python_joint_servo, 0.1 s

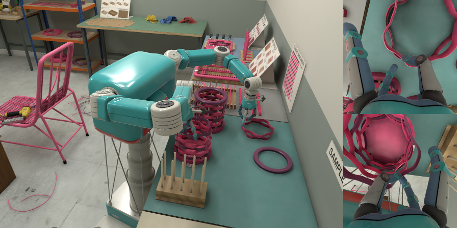R joints 101 35 -78 125 -81 80 40, 284 -40 169, 1 1 -100, -35 -94 -1, 0, tips 0 -4 122, 76 0 121, 0 5 122, -76 0 121. L joints 67 70 -70 95 -92 79 41, 483 365 68, 1 0 -100, 100 2 1, 18, tips 0 16 123, 95 0 110, 0 -16 123, -93 0 111. Torso joints 417. Base. Camera 679 -919 880, -39 74 -54, 88 47 2
right.servo_j([1.756, 0.603, -1.365, 2.177, -1.422, 1.405, 0.702])
right.gripper.move(0.000)
right.move_thumb(0.000, -0.004, 0.122)
right.move_index(0.076, 0.000, 0.121)
right.move_middle(0.000, 0.005, 0.122)
right.move_ring(-0.076, 0.000, 0.121)
left.servo_j([1.162, 1.217, -1.227, 1.664, -1.611, 1.383, 0.715])
left.gripper.move(0.018)
left.move_thumb(0.000, 0.016, 0.123)
left.move_index(0.095, 0.000, 0.110)
left.move_middle(0.000, -0.016, 0.123)
left.move_ring(-0.093, 0.000, 0.111)
torso.move(0.417)
base.move(0.000, 0.000, 0.000)

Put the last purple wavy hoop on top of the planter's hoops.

right.servo_j([1.752, 0.597, -1.371, 2.176, -1.430, 1.404, 0.699])
right.move_thumb(0.000, 0.022, 0.099)
right.move_middle(0.000, -0.030, 0.087)
left.move_index(0.097, 0.000, 0.108)
left.move_ring(-0.097, 0.000, 0.108)
